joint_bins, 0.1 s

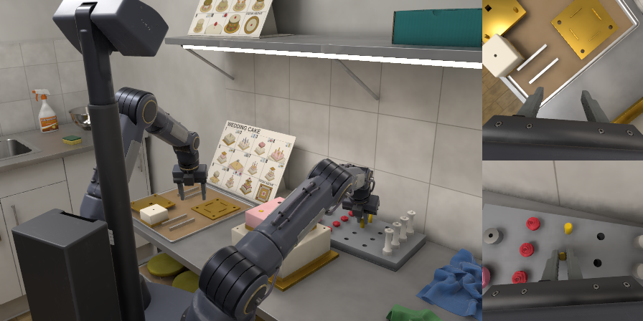R joints 9 65 5 42 -27 42 1, 774 -291 61, 50 0 -87, 0 -100 0, 12. L joints -37 39 -49 93 4 44 20, 545 241 141, 23 11 -97, 43 -90 0, 64. Torso joints 532. Base. Camera -573 -590 749, 82 47 -33, 48 -87 -3

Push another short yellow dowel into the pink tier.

127 126 128 128 128 131 128 1 128 128 128 128 128 128 128 149 128 128 128 128
